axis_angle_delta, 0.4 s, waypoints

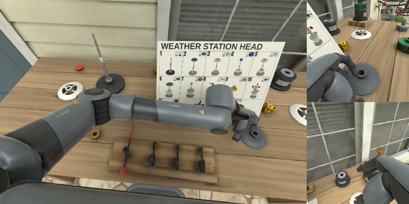R 397 -552 1123, 34 45 -82, 71 -70 -9, 96, tips 17 -13 122, 29 106 123, 6 107 125, -18 107 121. L 360 -305 800, -44 -32 -84, -69 72 9, 29, tips 17 -15 108, 27 -77 109, 6 -44 75, -13 -40 66. Base. Head 5 54. Camera 123 6 1291, 58 5 -81, 9 -100 0

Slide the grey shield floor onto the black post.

right position: 0.0 0.0 0.0; thumb: 0.0 0.0 0.0; index: 0.0 0.0 0.0; middle: 0.0 0.0 0.0; ring: 0.0 0.0 0.0
left position: 2.8 -2.4 0.2; rotation: -0.03 -0.02 1.00 26.3; gripper: 2.9; thumb: 0.0 0.0 0.0; index: 0.1 0.0 0.0; middle: 0.0 0.0 0.0; ring: 0.0 0.0 0.0
base: 0.0 0.0 0.0
